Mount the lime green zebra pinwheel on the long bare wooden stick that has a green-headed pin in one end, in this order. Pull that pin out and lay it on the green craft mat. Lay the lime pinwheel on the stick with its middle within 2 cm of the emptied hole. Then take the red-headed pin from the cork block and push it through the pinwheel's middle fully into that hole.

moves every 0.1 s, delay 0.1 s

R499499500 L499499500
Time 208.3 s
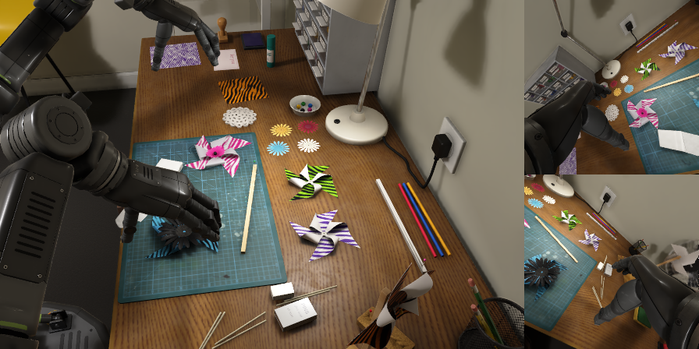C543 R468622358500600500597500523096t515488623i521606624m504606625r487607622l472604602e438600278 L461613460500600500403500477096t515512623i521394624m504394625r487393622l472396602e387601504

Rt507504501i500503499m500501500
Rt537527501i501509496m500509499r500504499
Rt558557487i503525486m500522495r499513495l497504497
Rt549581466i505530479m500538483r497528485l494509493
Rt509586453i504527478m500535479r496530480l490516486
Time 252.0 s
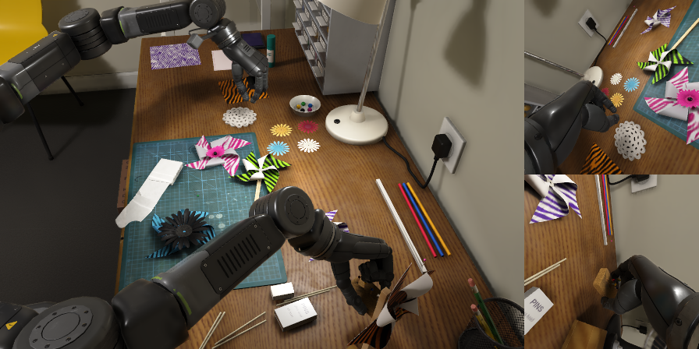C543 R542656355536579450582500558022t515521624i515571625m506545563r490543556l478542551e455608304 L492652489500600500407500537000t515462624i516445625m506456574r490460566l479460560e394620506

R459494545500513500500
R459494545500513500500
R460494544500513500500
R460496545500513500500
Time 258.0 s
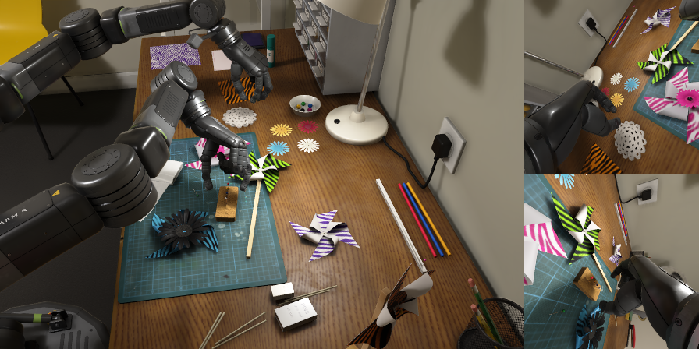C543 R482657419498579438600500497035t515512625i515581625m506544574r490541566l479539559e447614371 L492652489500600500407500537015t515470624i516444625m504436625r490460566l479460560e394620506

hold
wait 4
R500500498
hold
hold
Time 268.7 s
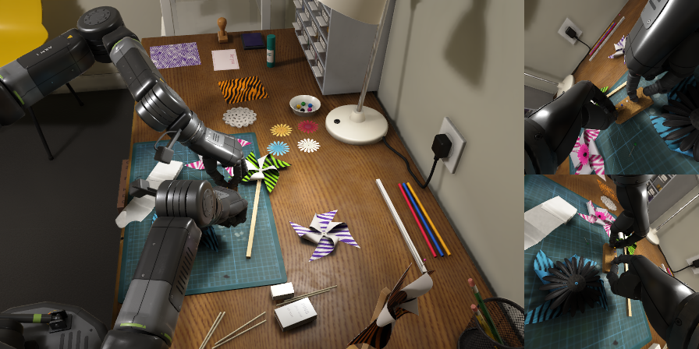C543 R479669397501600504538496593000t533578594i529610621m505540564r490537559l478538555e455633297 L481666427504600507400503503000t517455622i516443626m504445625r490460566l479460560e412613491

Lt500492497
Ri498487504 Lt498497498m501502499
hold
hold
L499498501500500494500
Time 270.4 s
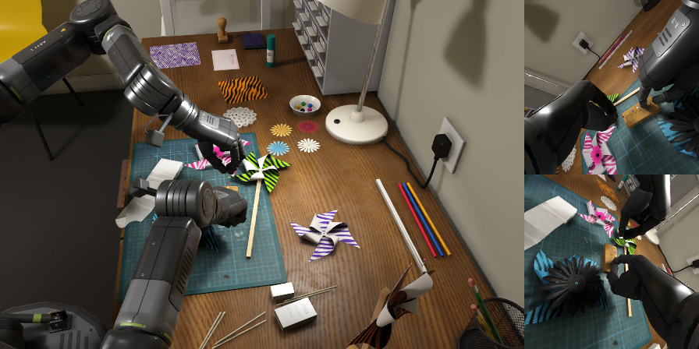C543 R479669397501600504538496593000t533578594i529610621m505540564r490537559l478538555e455633297 L481654427509599507400509503000t515457623i516444625m504448624r490460566l479460560e409608492

Lt501498500
hold
hold
hold
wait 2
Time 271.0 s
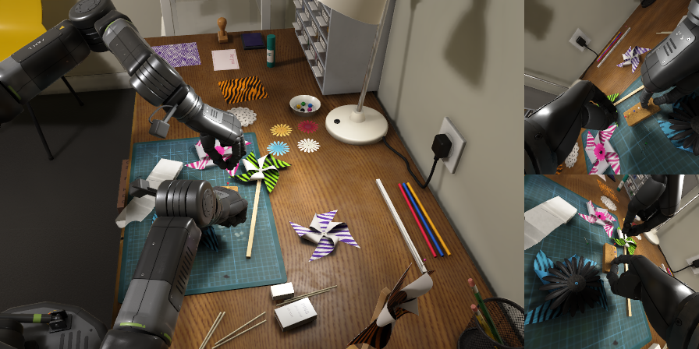C543 R479669397501600504538496593000t533578594i529610621m505540564r490537559l478538555e455632297 L481652427504600507400504503000t515457623i516444626m504448624r490460566l479460560e410606490

L499500500
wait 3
Lt501506501m500497500
hold
Lt501506501m500497500
L500499500t500507500m500497500
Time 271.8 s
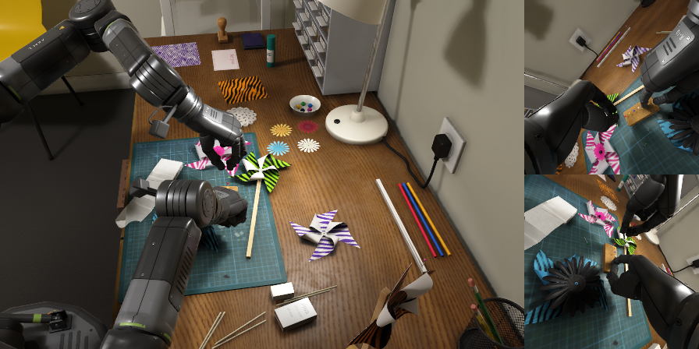C543 R479669397501600504538496593000t533578594i529610621m505540564r490537559l478538555e455632297 L481652427504600507400504503002t516461624i516444626m504445624r490460566l479460560e410606490

Lt499507500m500496500
Lt499506500m500496501
Lm500495501
Lm500495501
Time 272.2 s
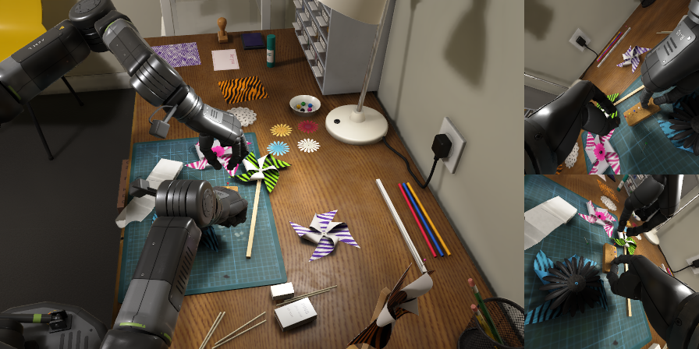C543 R479669397501600504538496593000t533578594i529610621m505540564r490537559l478538555e455632297 L481652427504600507400504503012t515469624i516444626m504441624r490460566l479460560e410606490

Lm500495501
hold
hold
L500504500
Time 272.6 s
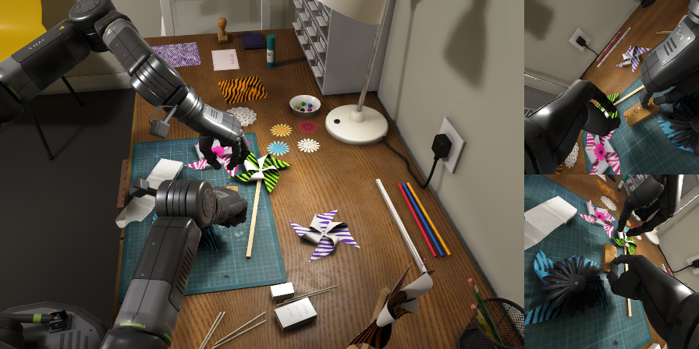C543 R479669397501600504538496593000t533578594i529610621m505540564r490537559l478538555e455632297 L481652427504600507400504503015t515470624i516444625m504436625r490460566l479460560e410606490

L501510499
L501515499
L502517498500499500500
L502517498
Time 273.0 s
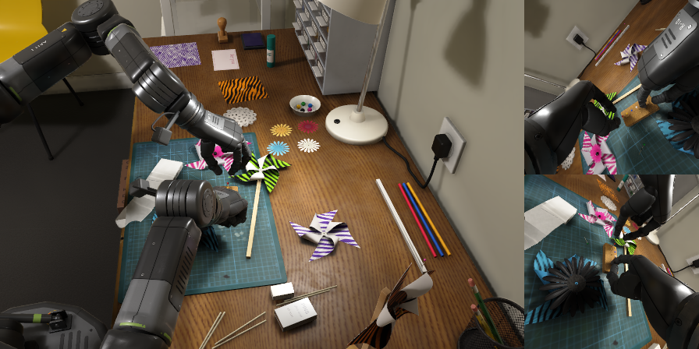C543 R479669397501600504538496593000t533578594i529610621m505540564r490537559l478538555e455632297 L482656427504600507400504503015t515470624i516444625m504436625r490460566l479460560e411608490

L501517498
L500514499
L499512499
L498508500
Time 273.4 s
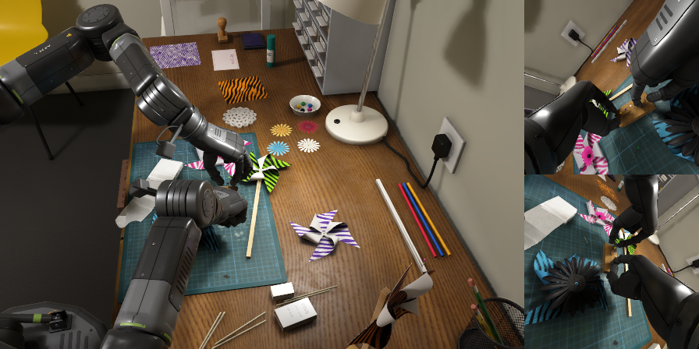C543 R479669397501600504538496593000t533578594i529610621m505540564r490537559l478538555e455632297 L482663426504600507400504502015t515470624i516444625m504436625r490460566l479460560e412611490

L497506500e500500500
L496504501
L496502500
Ri499487504 L497501500
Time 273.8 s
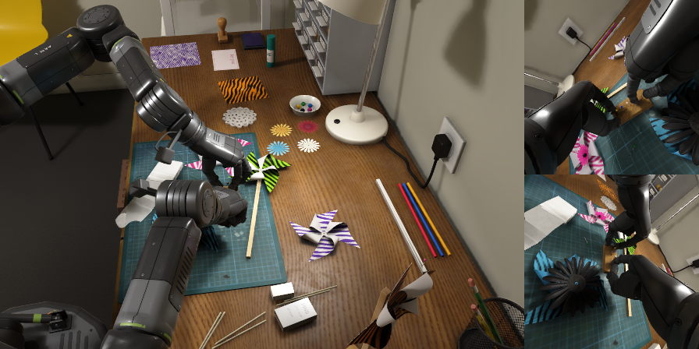C543 R479669397501600504538496593000t533578594i529610621m505540564r490537559l478538555e455632297 L481665426504600507400504502015t515470624i516444625m504436625r490460566l479460560e412612490

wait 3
Ri498487504
Lt499494500m500503500
hold
Lt500494500m500503500
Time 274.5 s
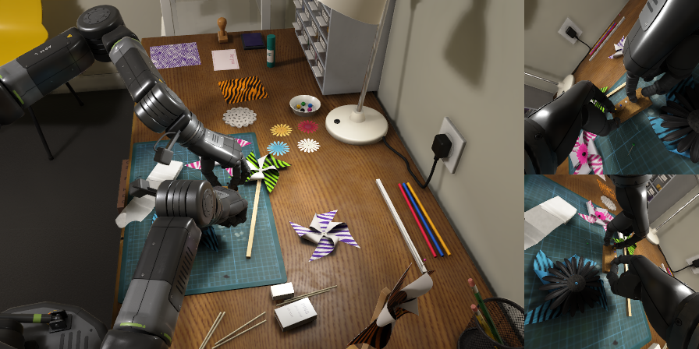C543 R479669397501600504538496593000t533578594i529610622m505540564r490537559l478538555e455632297 L481666426504600507400504502014t515469624i516444625m504436625r490460566l479460560e412612491

Lt501492499m500503500
Lt502491498m500504500
Lm500504500
Lm500504499
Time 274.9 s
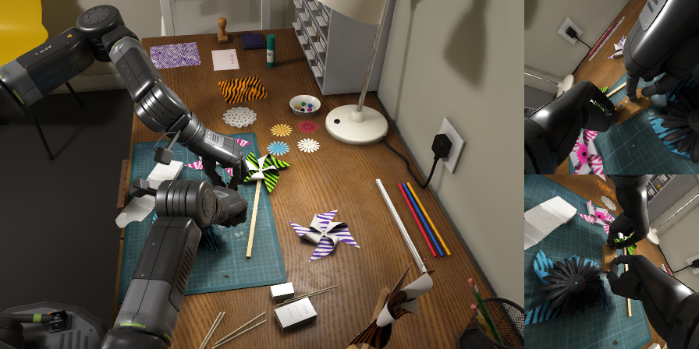C543 R479669397501600504538496593000t533578594i529610622m505540564r490537559l478538555e455632297 L481666426504600507400504502002t515459623i516444625m504440626r490460566l479460560e412612491

Lt500497500m500505498
Lt500496499m500505498
Ri498488503 Lt500495499m500504499
Lt500495499
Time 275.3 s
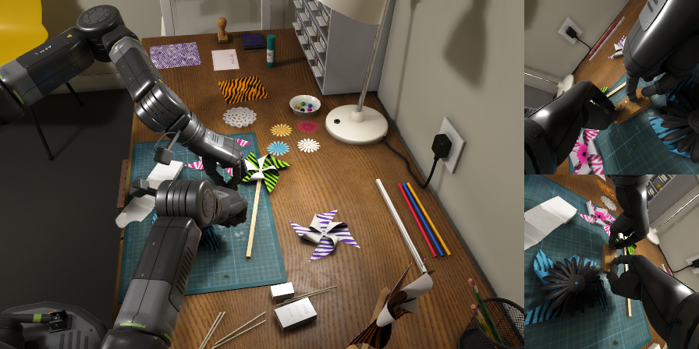C543 R479669397501600504538496593000t533578594i529610622m505540564r490537559l478538555e455632297 L481666426504600507400504502000t516455623i516444625m504445624r490460566l479460560e412612491

Lt500496499
Lt500498499m501503499
L499499500500500499500t499500499m501504498
L499499500500500495500t499502499m501505498
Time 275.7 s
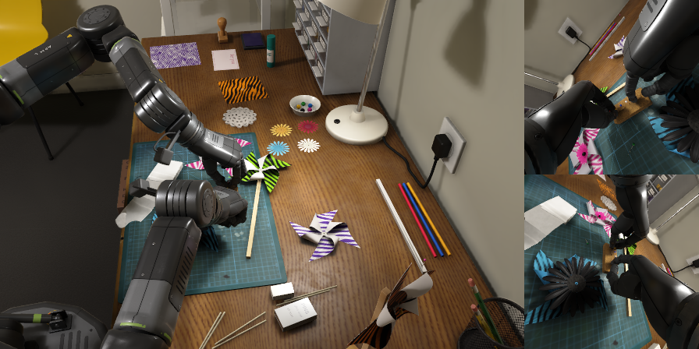C543 R479669397501600504538496593000t533578594i529610621m505540564r490537559l478538555e455632297 L481666426504600507400504502000t517453622i516444626m504447624r490460566l479460560e412612491

L498498500500500490500t499502499m501505497
L498496500500501487500t499503499
L498495500499501488500
L499493500
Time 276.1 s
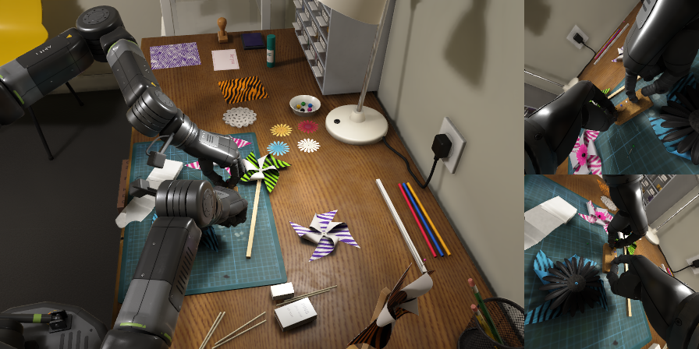C543 R479669397501600504538496593000t533578594i529610621m505540564r490537559l478538555e455632297 L481665426515599507401515502000t516457622i517445625m505449623r490460566l479460560e410613493

L499491500500500497500t500496501m499497502
L500488499m499496503
L499487499500500501500t500497500m499495503
L501483500500499507500m499499500
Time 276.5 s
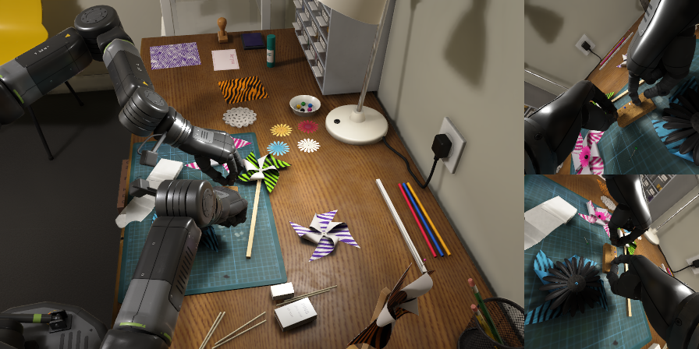C543 R479669397501600504538496593000t533578594i529610621m505540564r490537559l478538555e455632297 L481662426521597507402521503000t516456623i517444625m504447624r490460566l479460560e409613494

L501480500501499512500m500502499e503482491
L501480499501499512500m500503498e504483490
Ri499488504 L500484499500500510500e503486491
L500491500500500506500e502493495
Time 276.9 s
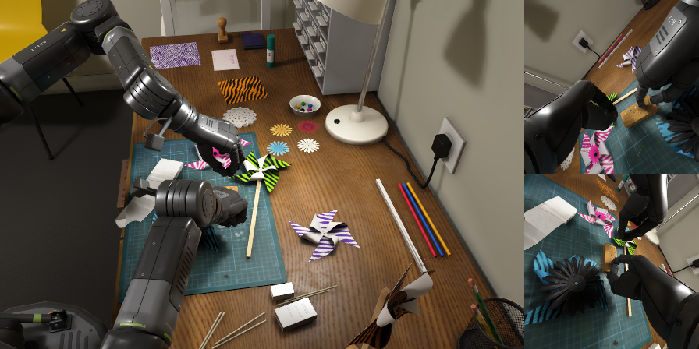C543 R479669397501600504538496593000t533578594i529610621m505540564r490537559l478538555e455632297 L481655426509599507400509501000t516455622i516444625m504446625r490460566l479460560e410608491

L500495500t500499500e501496497
Ri498488504 Le501500499
L499499500500500500500
hold
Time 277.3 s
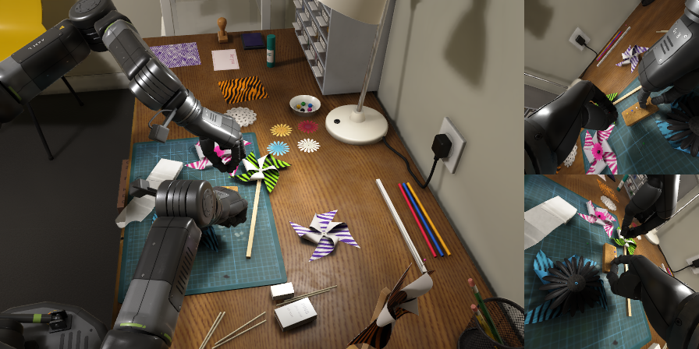C543 R479669397501600504538496593000t533578594i529610622m505540564r490537559l478538555e455632297 L481653426504600507400504501000t516455623i516443626m504447624r490460566l479460560e410605490

hold
Ri498489503 L500499500
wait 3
R498505498 L500495500
R498501498 L502491502500499500500
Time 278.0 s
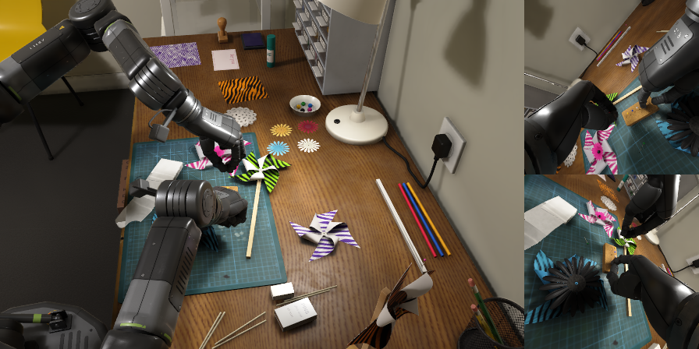C543 R479669397501600504538496593000t533578594i529610622m505540564r490537559l478538555e455633297 L481653426504600507400504501000t516455623i516443626m504447624r490460566l479460560e410605490

R498497498 L505491505500495499500
R499493499 L509495508500491498500
R498490499 L513500512499487497500
R498487500i500497500 L517502515499484497500
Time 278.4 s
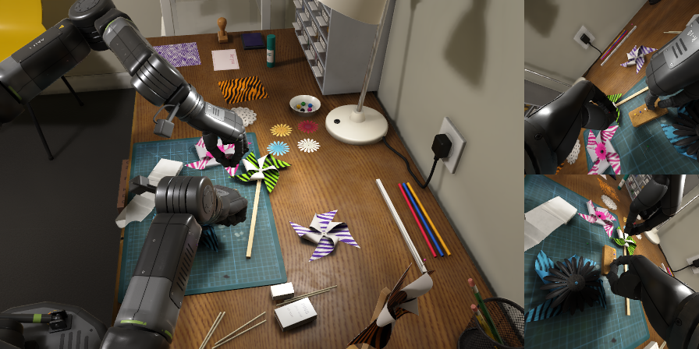C543 R479667397500600502538498593000t533578594i527602624m505540564r490537559l478538555e456631297 L483651428504600507400505495000t516455623i516443626m504447624r490460566l479460560e410604489

R497485499i501506498 L518504516499482497500
R496486497i502510497 L519503517500482497500
R494487493500502500500i501509498 L519503516500482496500
R491488489500504500500 L519503516499483496500
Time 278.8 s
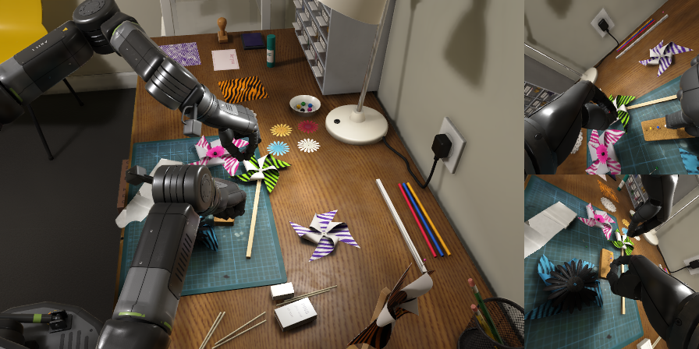C543 R478662396500600500538500593000t533578594i528605623m505540564r490537559l478538555e456629298 L490652434507600507404508473000t516455623i516443626m504447624r490460566l479460560e413605487

R487489486500506500500i500502499e494491487 L515505514499484497500e509502489
R485491483500508500500 L512506512500486497500
R484493482500509500500 L508511508500491498500
R483495482500509500500 L506516505500496499500
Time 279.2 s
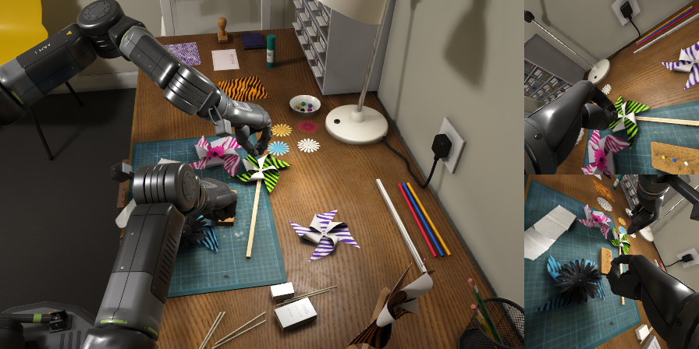C543 R474658391500600500544499590000t533578594i528610621m505540564r490537559l478538555e454625292 L497654440509599508413512452000t516455623i516443626m504447624r490460566l479460560e416606483

R484496483499508501500 L503518503
R486496484499507501500 L501514501
R489496488500506500500 L499511500
R492497492500504500500 L499508500
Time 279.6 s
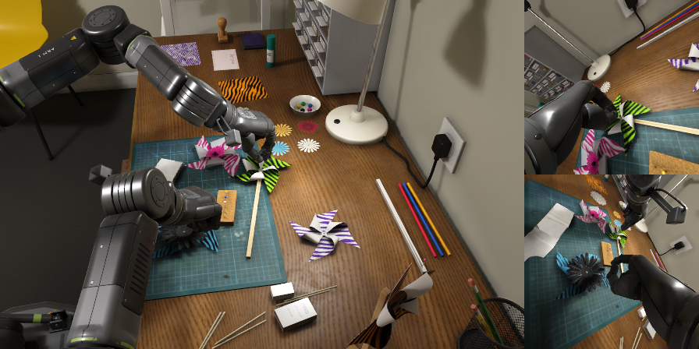C543 R468657384500600500554500584000t533578594i529610621m505540564r490537559l478538555e450624286 L499660442510599509415513449000t516455623i516443626m504447624r490460566l479460560e418610483

L499505500
R498499499
hold
hold
